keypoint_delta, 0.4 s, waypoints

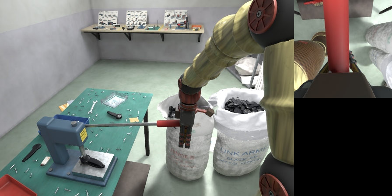R 136 578 570, -1 100 -1, 22 1 97, 17. Base. Camera 1532, -2 53 85, 100 4 0

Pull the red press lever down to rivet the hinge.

R502525496501500499502500499 B499501500
